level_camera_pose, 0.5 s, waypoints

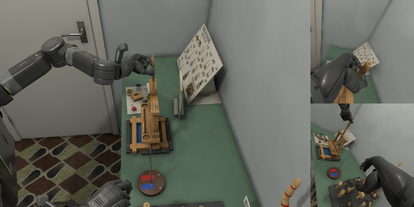R -107 711 330, 28 91 32, 60 -42 68, 46, tips 15 16 124, 24 77 125, 6 77 125, -10 40 66, -21 39 59. L -4 610 806, 88 46 10, 12 -2 -99, 8, tips 17 -30 107, 18 -61 108, 6 -45 62, -10 -43 56, -22 -42 51. Base. Camera 1021, 0 71 71, 100 0 0
R473678332528591532560458568046t500500500i500500500m500500500r500500500l500500500 L499652452588546510512498401008t500500500i500500500m500500500r500500500l500500500 B500500500

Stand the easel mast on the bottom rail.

L499662451589545510512498401000t500492496i502511494m500501501
